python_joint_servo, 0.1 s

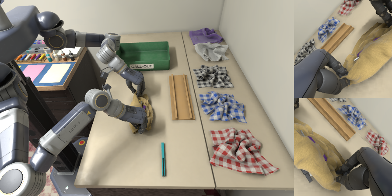R joints 56 73 -83 110 52 -71 38, 507 -174 29, 3 1 -100, 97 25 3, 0, tips 16 40 125, 23 52 126, 7 52 126, -12 47 121, -28 49 109. L joints 26 70 -80 108 36 -85 60, 490 19 36, 8 -1 -100, -96 25 -8, 0, tips 16 -37 124, 22 -51 126, 8 -51 126, -13 -47 122, -27 -49 109. Torso joints 562. Base. Camera 602 -637 641, -7 71 -70, 100 4 -7
right.servo_j([0.975, 1.267, -1.445, 1.915, 0.913, -1.239, 0.661])
right.gripper.move(0.000)
right.move_thumb(0.016, 0.040, 0.125)
right.move_index(0.023, 0.052, 0.126)
right.move_middle(0.007, 0.052, 0.126)
right.move_ring(-0.012, 0.047, 0.121)
right.move_little(-0.028, 0.049, 0.109)
left.servo_j([0.457, 1.217, -1.398, 1.887, 0.631, -1.478, 1.042])
left.gripper.move(0.000)
left.move_thumb(0.016, -0.037, 0.124)
left.move_index(0.022, -0.051, 0.126)
left.move_middle(0.008, -0.051, 0.126)
left.move_ring(-0.013, -0.047, 0.122)
left.move_little(-0.027, -0.049, 0.109)
torso.move(0.562)
base.move(0.000, 0.000, 0.000)

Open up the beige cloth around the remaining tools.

right.servo_j([0.975, 1.267, -1.445, 1.915, 0.914, -1.240, 0.661])
right.move_thumb(0.021, 0.081, 0.103)
right.move_index(0.018, 0.027, 0.114)
right.move_middle(0.005, 0.039, 0.120)
right.move_little(-0.027, 0.050, 0.109)
left.servo_j([0.436, 1.219, -1.416, 1.889, 0.629, -1.518, 1.101])
left.move_thumb(0.020, -0.076, 0.103)
left.move_index(0.018, -0.027, 0.114)
left.move_middle(0.005, -0.039, 0.119)
